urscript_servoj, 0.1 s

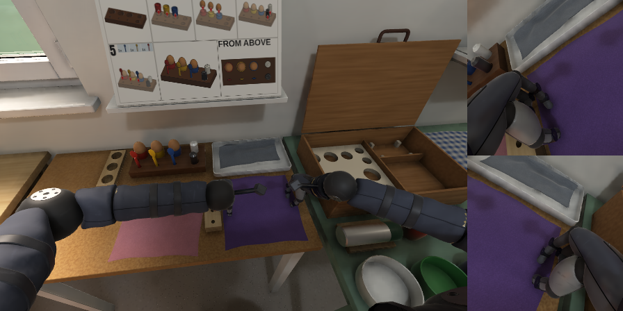R joints 18 66 -44 117 -145 52 -117, 460 -286 14, -3 20 -98, 99 -10 -6, 9, tips 16 26 125, 22 59 125, 5 41 64, -10 38 59, -21 38 54. L joints 68 10 -99 96 32 -75 93, 483 -75 15, -6 -7 -100, -99 10 5, 22, tips 14 -12 125, 21 -58 125, 5 -40 64, -10 -37 59, -21 -38 54. Torso joints 664. Base. Head -12 46. Camera 127 -16 617, 68 -14 -72, -21 -98 0
servoj([0.3096, 1.1600, -0.7710, 2.0469, -2.5344, 0.9053, -2.0488]) # right
rq_move(232) # right
set_thumb([0.016, 0.026, 0.125]) # right
set_index([0.022, 0.059, 0.125]) # right
set_middle([0.005, 0.041, 0.064]) # right
set_ring([-0.010, 0.038, 0.059]) # right
set_little([-0.021, 0.038, 0.054]) # right
servoj([1.1812, 0.1831, -1.7351, 1.6729, 0.5539, -1.3031, 1.6291]) # left
rq_move(197) # left
set_thumb([0.014, -0.012, 0.125]) # left
set_index([0.021, -0.058, 0.125]) # left
set_middle([0.005, -0.040, 0.064]) # left
set_ring([-0.010, -0.037, 0.059]) # left
set_little([-0.021, -0.038, 0.054]) # left
set_torso([0.664])
set_base([0.000, 0.000, 0.0000])
set_head([-0.2078, 0.8023])

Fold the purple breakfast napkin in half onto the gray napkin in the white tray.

servoj([0.3118, 1.1498, -0.7776, 2.0364, -2.5311, 0.9078, -2.0559]) # right
rq_move(225) # right
set_index([0.021, 0.063, 0.127]) # right
set_middle([0.005, 0.040, 0.064]) # right
set_little([-0.021, 0.038, 0.055]) # right
servoj([1.1763, 0.1798, -1.7388, 1.6630, 0.5597, -1.2984, 1.6244]) # left
rq_move(174) # left
set_thumb([0.013, -0.004, 0.124]) # left
set_index([0.021, -0.060, 0.125]) # left
set_middle([0.006, -0.040, 0.064]) # left
set_ring([-0.010, -0.038, 0.059]) # left
set_little([-0.020, -0.038, 0.054]) # left
set_base([0.000, 0.000, 0.0001])
